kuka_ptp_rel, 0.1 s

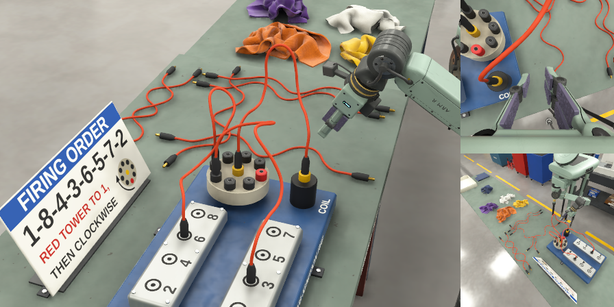R joints -119 84 57 109 67 97 11, 478 361 189, 45 -22 -87, -17 -97 15, 28. Torso joints 620. Base. Camera 174 1500 911, 35 -75 -57, -90 -43 0

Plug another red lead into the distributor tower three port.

PTP_REL {A1 0.79, A2 1.58, A3 0.69, A4 4.16, A5 0.23, A6 -1.15, A7 -5.95}
